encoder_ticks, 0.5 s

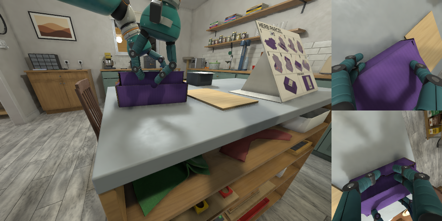R joints 107 52 -69 102 94 -78 -5, 505 -28 223, 12 26 -96, 18 94 28, 27, tips 0 -23 145, 12 21 147, -12 23 147. L joints 111 25 -72 40 -73 75 -80, 654 -44 202, 5 -41 -91, -46 -82 34, 103, tips 0 62 146, 12 -60 147, -12 -57 147. Torso joints 429. Base. Camera 194 -16 250, 91 -16 -38, -17 -98 0
3264,2645,1262,3206,3123,1165,1993,27,0,-23,145,12,21,147,-12,23,147,3311,2334,1224,2507,1222,2906,1141,103,0,62,146,12,-60,147,-12,-57,147,429,0,0,2048

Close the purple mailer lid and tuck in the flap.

3358,2568,1254,2998,3185,995,1882,27,0,-23,146,12,21,147,-12,22,147,3314,2321,1213,2489,1210,2902,1149,87,0,54,147,12,-60,147,-12,-60,147,429,0,0,2048
